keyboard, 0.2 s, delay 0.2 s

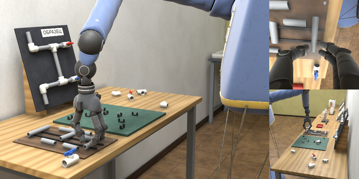R -176 471 1283, 0 100 1, 87 0 -50, 31, tips 0 -28 177, 15 26 178, -15 26 178. Base. Camera 514, 0 22 98, 100 1 0

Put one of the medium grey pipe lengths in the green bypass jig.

> f3 x4 thumb 0 4 0 index 0 -3 0 middle 0 -3 0
